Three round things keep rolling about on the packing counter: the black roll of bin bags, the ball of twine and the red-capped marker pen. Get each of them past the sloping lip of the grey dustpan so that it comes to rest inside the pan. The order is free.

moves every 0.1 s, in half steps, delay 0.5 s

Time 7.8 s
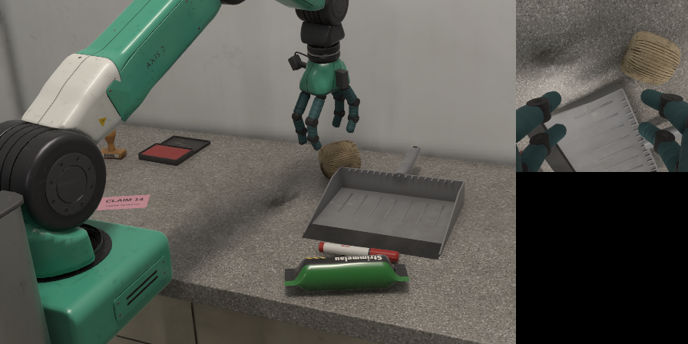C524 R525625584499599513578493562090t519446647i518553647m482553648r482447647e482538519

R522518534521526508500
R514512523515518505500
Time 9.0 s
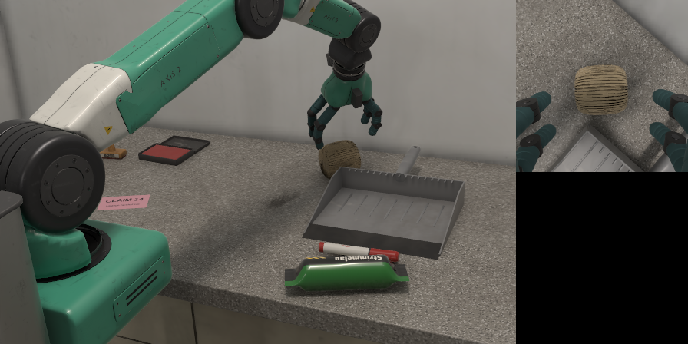C524 R533634598494592538595493530097t519444647i518557647m482557647r482443647e490551520

R499528512
R501514506
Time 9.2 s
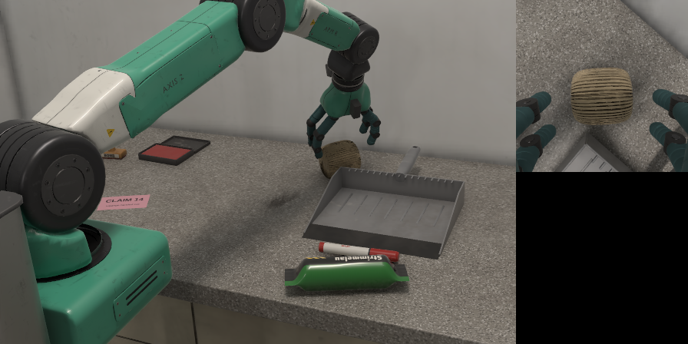C524 R532638600494592538595494530097t519444647i518557647m482557647r482443647e490554521

hold
hold
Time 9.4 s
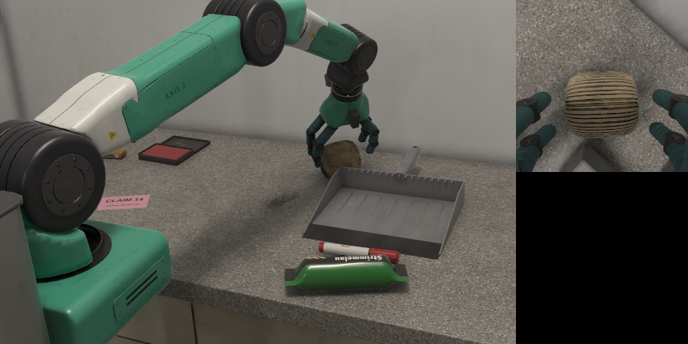C524 R532645603495592538595493531097t519444647i518557647m482557647r482443647e490562524

R500500500
hold
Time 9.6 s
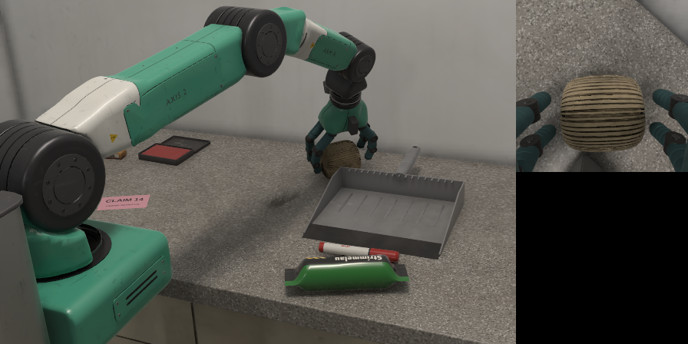C524 R532647604495593538595493531097t519444647i518557647m482557647r482443647e490564524

Rt500512500i500488500m500488500r500511500
hold
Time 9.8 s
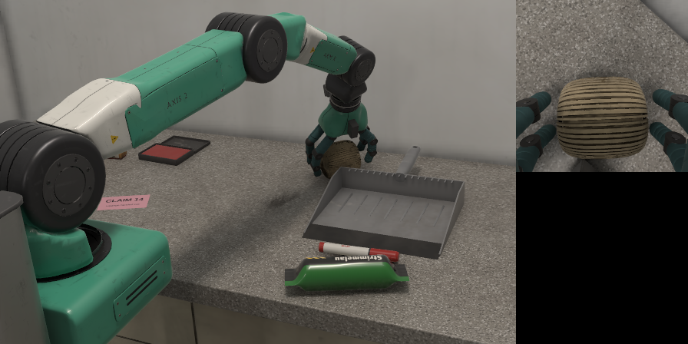C524 R532648604495592538595493531097t519444647i518557647m482557647r482443647e490567525

Ri500488500m500488500r500511500
Rt500504500i500488500m500488500r500512500
Rt500503500i500495500m500495500r500511500
Rt500504500i500495500m500495500r500505500
